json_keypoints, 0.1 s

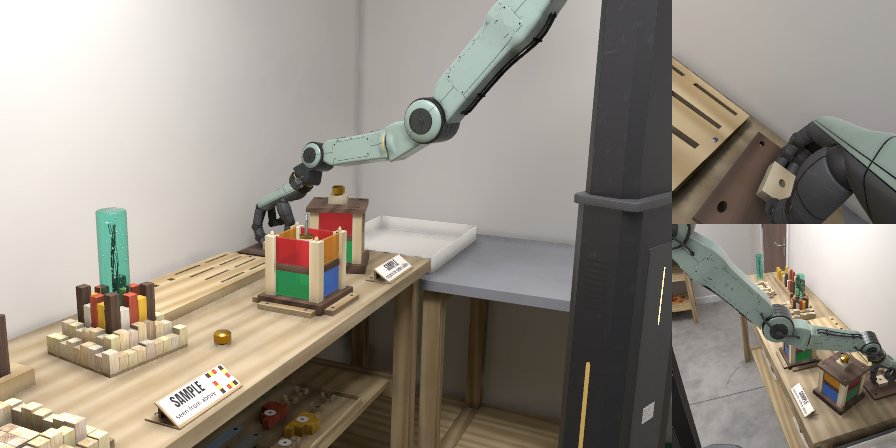R 767 162 16, 0 0 -100, 93 37 0, 40, tips 19 24 148, 31 84 150, 8 84 149, -14 49 75. Base. Camera -707 1273 467, 73 -65 -21, -67 -74 1
{"arm": {"points": [766.4, 162.6, 136.1, 738.6, 151.4, 16.1, 794.7, 173.6, 16.2], "thumb": [19.4, 24.3, 148.3], "index": [30.8, 83.6, 149.6], "middle": [7.9, 83.7, 149.5], "ring": [-13.6, 48.7, 75.0]}, "base": [0.0, 0.0, 0.000]}

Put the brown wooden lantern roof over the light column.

{"arm": {"points": [761.6, 170.3, 166.4, 740.9, 161.9, 46.4, 783.0, 178.5, 46.5], "thumb": [21.3, 49.0, 142.4], "index": [29.7, 70.8, 146.7], "middle": [7.4, 71.0, 145.5], "ring": [-13.6, 49.2, 72.0]}}
